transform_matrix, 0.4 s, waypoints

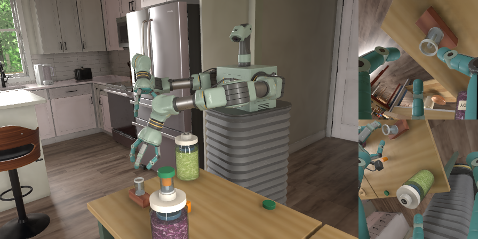R 555 -66 309, 15 43 -89, -67 -61 -41, 142, tips 0 -80 147, 69 40 147, -69 40 147. L 677 164 157, 45 -5 -89, -89 9 -45, 61, tips 0 39 147, 33 -19 146, -33 -19 147. Base. Camera 994 1159 597, -43 -86 -26, -89 46 -5
right matrix: 0.724 -0.673 0.154 0.555 -0.662 -0.614 0.431 -0.066 -0.195 -0.413 -0.889 0.309; gripper: 0.142; thumb: 0.000 -0.080 0.147; index: 0.069 0.040 0.147; middle: -0.069 0.040 0.147
left matrix: -0.099 -0.889 0.448 0.677 -0.995 0.086 -0.048 0.164 0.004 -0.451 -0.893 0.157; gripper: 0.061; thumb: 0.000 0.039 0.147; index: 0.033 -0.019 0.146; middle: -0.033 -0.019 0.147
base: 0.000 0.000 0.000

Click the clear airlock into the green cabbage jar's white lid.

right matrix: 0.723 -0.674 0.154 0.555 -0.661 -0.609 0.438 -0.066 -0.201 -0.419 -0.886 0.309; middle: -0.070 0.040 0.147
left matrix: -0.086 -0.892 0.444 0.686 -0.996 0.077 -0.038 0.166 -0.001 -0.445 -0.895 0.130; gripper: 0.062; index: 0.034 -0.020 0.146; middle: -0.034 -0.020 0.146
